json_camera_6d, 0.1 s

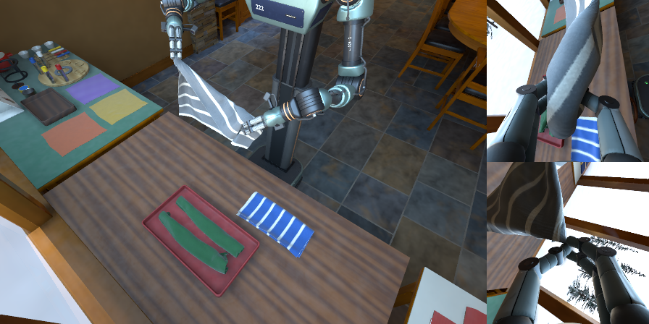R -237 -374 851, 10 97 -22, 26 -24 -94, 0, tips 0 -3 143, 12 6 146, -12 3 145. L 13 -116 847, -79 27 55, 50 -24 84, 0, tips 0 5 143, 12 -7 145, -12 -7 145. Base. Camera 1724, 0 -62 -78
{"right": {"position": [-0.237, -0.374, 0.851], "rotation": [0.959, -0.040, 0.280, 0.263, -0.238, -0.935], "gripper": 0.000, "thumb": [0.000, -0.003, 0.143], "index": [0.012, 0.006, 0.146], "middle": [-0.012, 0.003, 0.145]}, "left": {"position": [0.013, -0.116, 0.847], "rotation": [-0.354, -0.934, -0.053, 0.497, -0.236, 0.835], "gripper": 0.000, "thumb": [0.000, 0.005, 0.143], "index": [0.012, -0.007, 0.145], "middle": [-0.012, -0.007, 0.145]}, "base": [0.000, 0.000, 0.000]}

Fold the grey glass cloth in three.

{"right": {"position": [-0.244, -0.367, 0.866], "rotation": [0.990, -0.061, 0.128, 0.115, -0.183, -0.976], "gripper": 0.000, "thumb": [0.000, 0.012, 0.134], "index": [0.012, -0.009, 0.139], "middle": [-0.012, -0.010, 0.139]}, "left": {"position": [0.018, -0.121, 0.835], "rotation": [-0.365, -0.931, -0.005, 0.489, -0.196, 0.850], "gripper": 0.000, "thumb": [0.000, -0.008, 0.135], "index": [0.012, 0.004, 0.139], "middle": [-0.012, 0.005, 0.139]}, "base": [0.000, 0.000, 0.000]}
